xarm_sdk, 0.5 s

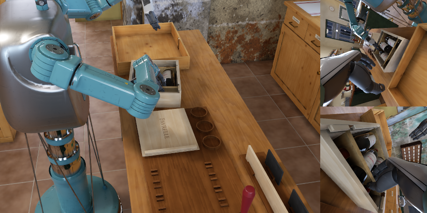R 479 14 74, 44 -13 -89, 27 96 0, 13, tips 15 33 125, 21 61 126, 4 62 125. L 542 324 242, 45 -13 -88, 28 96 0, 62, tips 15 -8 124, 21 -85 125, 4 -85 125. Base. Camera 118 -1172 924, 23 76 -61, 96 -28 0
right.set_servo_cartesian([479.2, 13.6, 73.9, -179.8, 27.0, 164.3])
right.set_gripper_position(119)
right.move_thumb(15.0, 33.3, 124.7)
right.move_index(21.2, 61.5, 125.9)
right.move_middle(4.3, 61.9, 125.2)
left.set_servo_cartesian([542.3, 324.2, 242.2, -179.8, 27.9, 163.8])
left.set_gripper_position(550)
left.move_thumb(15.1, -7.7, 123.8)
left.move_index(20.9, -85.0, 125.2)
left.move_middle(3.8, -84.6, 124.9)
base.move(0.0, 0.0, 0.0)

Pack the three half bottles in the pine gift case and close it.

right.set_servo_cartesian([472.5, 15.6, 92.0, -179.8, 27.0, 164.3])
right.set_gripper_position(174)
right.move_thumb(15.1, 29.9, 124.7)
right.move_index(21.2, 64.9, 125.9)
right.move_middle(4.3, 63.9, 125.2)
left.set_gripper_position(546)
left.move_thumb(14.9, -8.1, 123.8)
left.move_middle(3.8, -84.4, 124.9)
